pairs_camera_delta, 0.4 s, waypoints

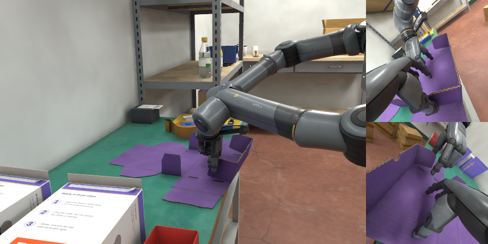R 104 122 1137, 3 96 28, -45 26 -85, 62, tips 18 -5 124, 29 103 124, 6 44 74, -13 41 66. L 90 117 996, 3 90 43, 0 43 -91, 46, tips 17 -4 123, 27 -89 124, 6 -44 75, -13 -40 67. Base. Camera 1199, -3 -96 -27

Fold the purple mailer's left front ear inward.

R: position x=-6 y=+10 z=+15 rotation rx=+0.9 ry=+3.8 rz=+0.9 grip=-2 thumb thumb_x=-1 thumb_y=-1 thumb_z=+0 index index_x=+0 index_y=-5 index_z=+1 middle middle_x=+0 middle_y=+0 middle_z=-2 ring ring_x=+0 ring_y=+0 ring_z=+0 | L: position x=+27 y=-11 z=+24 rotation rx=-2.4 ry=+10.7 rz=+3.4 grip=+1 thumb thumb_x=-1 thumb_y=+0 thumb_z=+0 index index_x=+0 index_y=+1 index_z=-1 middle middle_x=+0 middle_y=+0 middle_z=+0 ring ring_x=+0 ring_y=+1 ring_z=+0 | base forward=+0 left=+0 turn_left=+0.0
